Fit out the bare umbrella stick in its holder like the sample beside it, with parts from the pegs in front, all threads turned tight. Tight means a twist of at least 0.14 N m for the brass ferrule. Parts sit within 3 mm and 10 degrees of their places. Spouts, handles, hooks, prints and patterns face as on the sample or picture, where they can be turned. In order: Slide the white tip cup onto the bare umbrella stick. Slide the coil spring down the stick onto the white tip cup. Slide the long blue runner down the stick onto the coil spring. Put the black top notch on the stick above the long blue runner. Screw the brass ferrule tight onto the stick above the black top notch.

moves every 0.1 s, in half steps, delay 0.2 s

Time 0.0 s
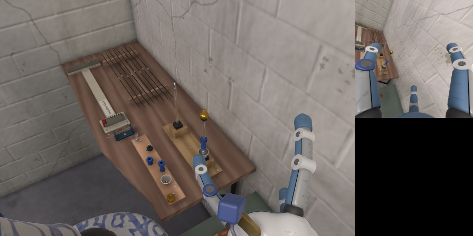C545 R519580306509507599599494491142t500418647i571541647m429541647e438557270

hold
R502510508496500499500t500506500i495497500m505497500
R504524520489498499500t500512500i490494500m510494500
R504542534482498501500t500511500i490494500m510494500
R506556546473498502500t500509499i491495499m509495499
R506566557466496500500t500506500i491495500m509495500
R506574561463496501500t500505500i490495500m510495500
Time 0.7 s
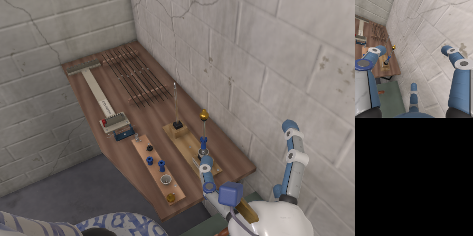C545 R519589313508520598600493493122t500431647i559534647m441534647e439556272

R501576565463496501500t500506500i490494500m510494500
R496574564462496499500t500507500i490494500m510494500
R491572559462498499500t500508500i490494500m510494500
R486568557463498501500t500508500i490494500m510494500
R482566551463496501500t500508500i490494500m510494500
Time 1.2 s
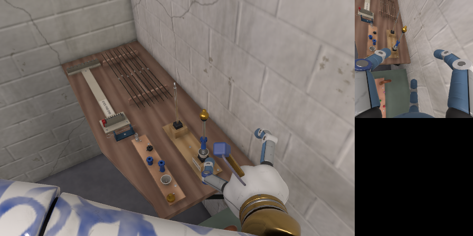C545 R519609328504549587600491500096t500440647i547527647m453527647e439555276

R478564546462496499500t500508500i490494500m510494500
R472558540462496499500t500508500i489494500m511494500
R469554534463496501500t500510500i489494500m511494500
R467552529463496501500t500512500i495497500m505497500
R463548524463496501500t500512500i495497500m505497500
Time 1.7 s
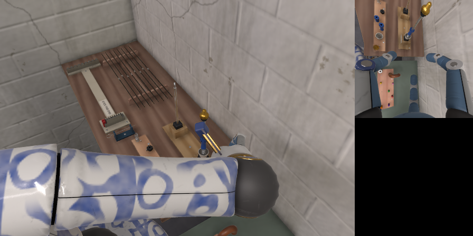C545 R512629341502578562599492507062t500454647i530517647m470517647e438555279

R460542518463496501500t500512500
R458538513463496501500t500504499i493496498m507496498
R457532509463496501500t500514495i480488491m520488491
R457526504463496501500t500504500i501500500m499500500
R456522501465496500500t500510497i491495496m509495496
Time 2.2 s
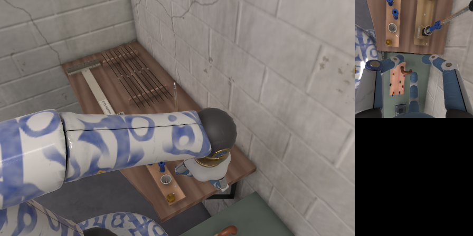C545 R501641345500595531599496513036t500469646i520512645m480512645e438554283

R458518498465496500500t500497502i510506504m490506504
R454512514469498501500
R449508538480498502500
R447506552490498501500t500498501
R450504555496500501500
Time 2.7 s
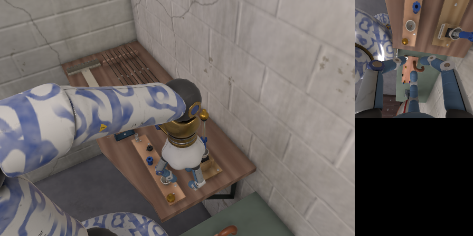C545 R489645347500600502599499516039t500472646i523513646m477513646e440553288

R456504549
R467502537
R480502523
R489500514
R493500506
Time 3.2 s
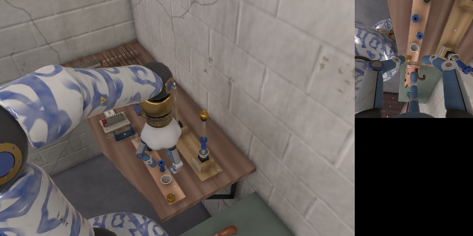C545 R478646358500600500599500516041t500471646i525514646m475514646e444552292

R497500503
hold
hold
R500502500
R500522500
R501546502
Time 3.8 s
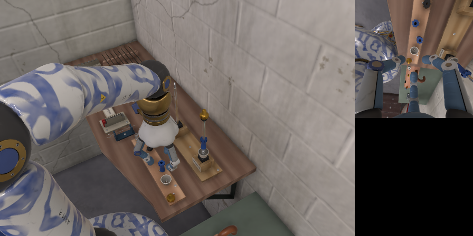C545 R477647359500600500599500516041t500471646i525514646m475514646e444552293

R501566502
R499578502
R498572501
R500558500
R500536500
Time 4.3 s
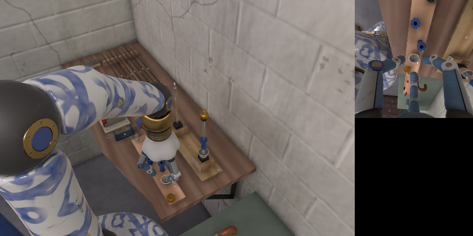C545 R477664360500600500599500516041t500471646i525514646m475514646e452552301

R500520500
R499510498
hold
hold
hold
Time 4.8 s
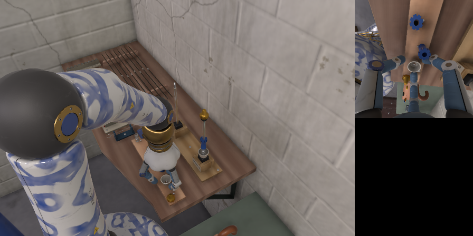C545 R477670360500600500599500516041t500471646i525514646m475514646e455553304

R502502499t500504500i496498500m504498500
R502504499
Rt500505500i496498500m504498500
Rt500504500i496498500m504498500
Rt500504500i496498500m504498500
Rt500504500i496498500m504498500
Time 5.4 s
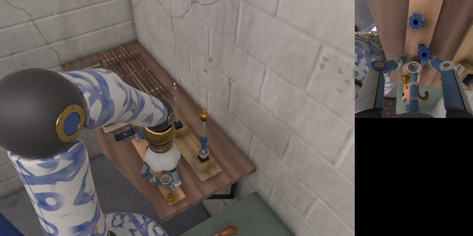C545 R478670360500600500599500516032t500476646i520512646m480512646e455553305

Rt500504500i496497500m504497500
Rt500504500i496497500m504497500
Rt500501500i499499500m501499500
Rt500504498i495497497m505497497
Rt500505497i493496496m507496496
Rt500507497i492495496m508495496
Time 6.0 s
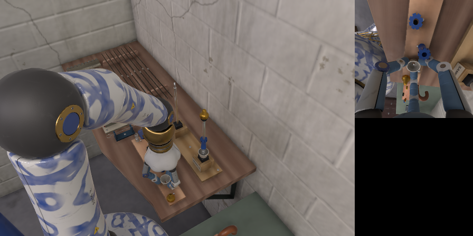C545 R478670360500600500599500516024t500480647i517510647m483510647e455553304

Ri493496497m507496497
Rt500506498
hold
R500496500
R500486500
R500470500500498500500
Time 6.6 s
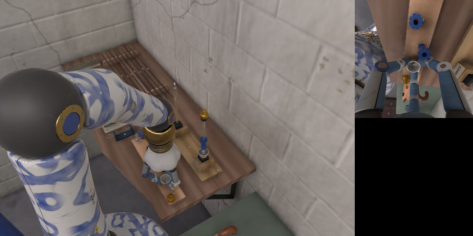C545 R478670360500600500599500516022t500480646i516510646m484510646e455553304

R501446504500494500500
R503426511500492500500
R506414527500486500500
R509410543498480501500
R510412555498478501500
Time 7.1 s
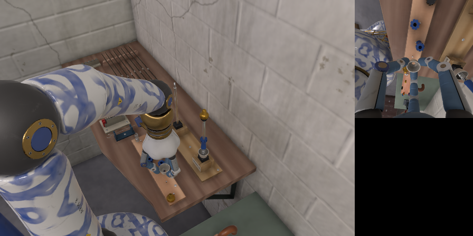C545 R478654363500600501597500523022t500480646i516510646m484510646e449552298

R512416561500476500500
R512422567500474500500
R513426571500472500500
R514430575500472500500
R515432577500474500500
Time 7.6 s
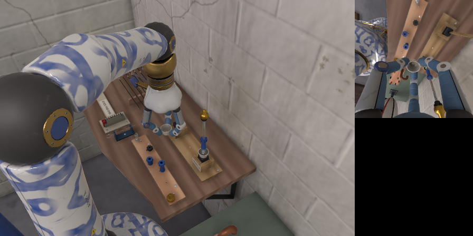C545 R481631379500600500589500545022t500480646i516510646m484510646e454553305

R516436583500476500500
R516444583500478500500
R515458577500482500500
R511474566500488500500
R509492550500492500500
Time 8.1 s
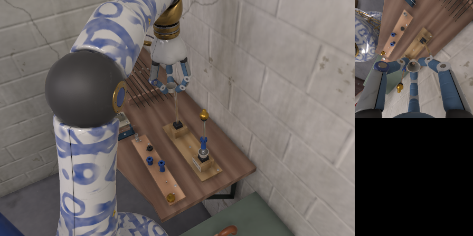C545 R485615400500600499578501563022t500480646i516510646m484510646e466558322

R506504534502494499500
R503506516
R501504504m506495497
hold
hold
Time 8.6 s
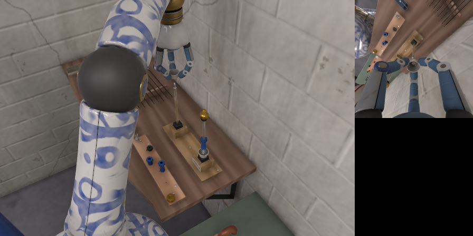C545 R486615408500600500575500566022t500480646i516510646m484510646e469562330

hold
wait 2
R500508500
R499516498499500502500
R499522498
R499524498500500500500
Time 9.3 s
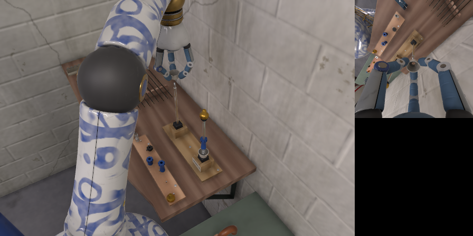C545 R486616408500600500575500566022t500480646i516510646m484509646e470562329

R500524500
R500524500
R500522500
R500516500
R500510500i494495498
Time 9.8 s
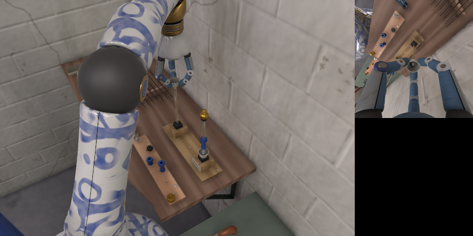C545 R486623408499600499575501566022t500480646i516510646m484509646e470562329

R500506500
hold
hold
hold
R499512498503500497500t500503499i497498498m503498499
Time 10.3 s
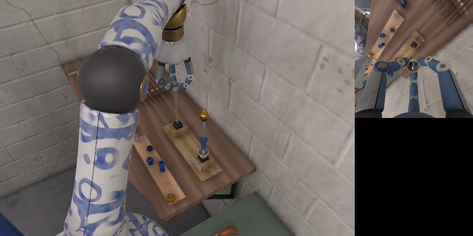C545 R486625408499600499575501566022t500480646i516509647m484509646e470562329

R497526497506500492500t500501500i499500500m501500500
R494534495511500486500t500499500i501500500m499500500
R495536497516500483500i501500500m499500500
R495538497519500480500
R497538497520500477500
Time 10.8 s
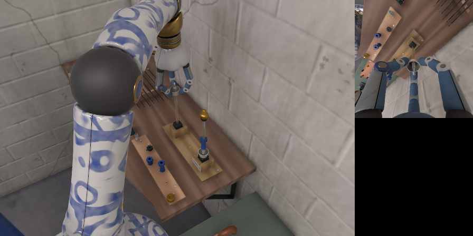C545 R486631408507600506575491566025t500479647i517510647m483510647e466559324

R497538497522500475500
R496540495522500475500
R497546497520500477500
R495554497517500480500
R495564497511500486500
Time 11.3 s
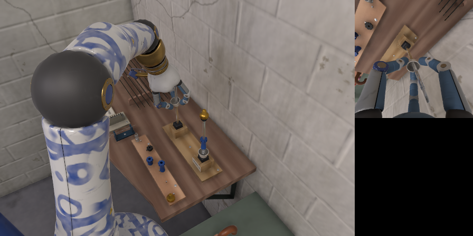C545 R485642407528593524570463561026t500478647i518510647m482510647e459555317

R498568499507500494500
R500556500i501501500
R499538498
R499520498
R500510500m500501500
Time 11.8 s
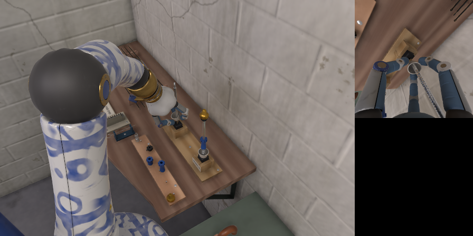C545 R485658407535588531566453558026t500479647i518510647m482510647e459557321

hold
hold
R502500499
hold
hold
